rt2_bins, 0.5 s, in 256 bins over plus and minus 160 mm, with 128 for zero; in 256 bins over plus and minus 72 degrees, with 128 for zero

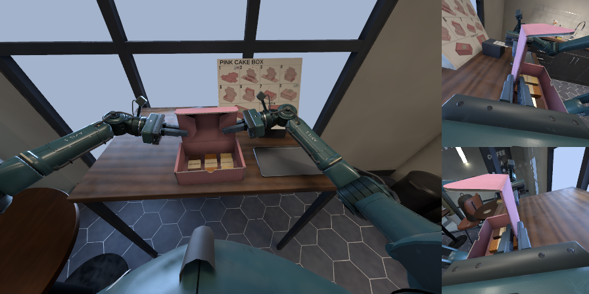R 535 -70 964, 1 98 -20, 100 -1 0, 10. L 538 73 961, -2 -98 -22, -100 2 -2, 10. Base. Head -6 42. Camera 112 -9 1262, 74 -8 -67, -11 -99 0

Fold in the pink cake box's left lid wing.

0 110 130 120 127 78 126 233 109 127 120 127 77 128 233 128 128 128 128 128
